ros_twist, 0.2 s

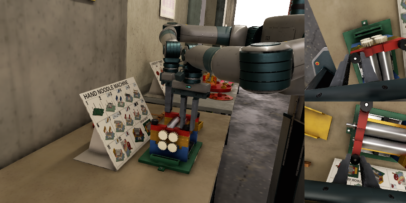R 526 -113 158, 0 0 -100, 47 88 0, 25. L 502 102 156, 0 0 -100, 79 -62 0, 27. Base. Camera 778 923 483, -16 -95 -27, -99 15 5

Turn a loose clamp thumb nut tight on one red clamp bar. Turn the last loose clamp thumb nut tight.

right_twist: {linear: {x: 0.000, y: 0.000, z: 0.000}, angular: {x: 0.00, y: 0.00, z: 0.00}}
right_gripper: {position: 0.000}
left_twist: {linear: {x: 0.000, y: 0.000, z: 0.000}, angular: {x: 0.00, y: 0.00, z: -0.83}}
left_gripper: {position: 0.000}
cmd_vel: {linear: {x: 0.000, y: 0.000}, angular: {z: 0.00}}
